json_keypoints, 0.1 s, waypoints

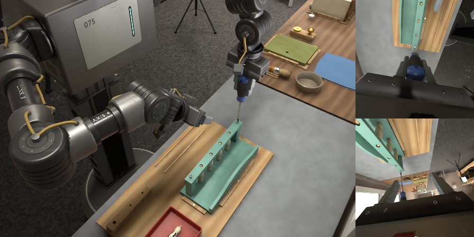R 430 58 234, -9 69 -72, -99 -13 0, 84. L 492 197 284, 0 0 -100, -100 -5 0, 32. Base. Camera 860 -433 925, -49 47 -74, 71 71 -2
{"right": {"points": [441.3, -25.0, 320.1, 481.8, 64.5, 233.8, 378.7, 51.2, 234.3]}, "left": {"points": [492.2, 196.9, 403.7, 466.3, 195.6, 283.7, 517.8, 198.2, 283.7]}, "base": [0.0, 0.0, 0.000]}

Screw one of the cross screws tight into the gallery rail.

{"right": {"points": [440.9, -25.5, 320.0, 481.5, 64.1, 233.8, 378.4, 50.8, 234.2]}, "left": {"points": [494.3, 197.2, 404.2, 488.3, 189.7, 284.2, 500.3, 205.7, 284.3]}, "base": [0.2, 0.0, 0.000]}
